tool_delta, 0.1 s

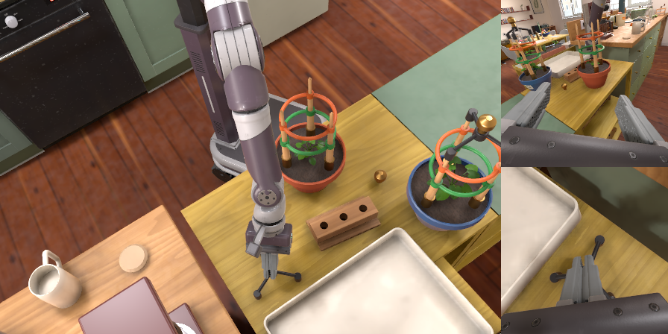R -81 1023 313, -6 86 -50, -99 2 15, 4. L 192 834 998, -30 19 -94, -88 32 35, 94. Base. Camera 1876, -11 86 49, 99 12 0

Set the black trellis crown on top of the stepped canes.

R509499474499500501496 L500500500500500500500 B500500500
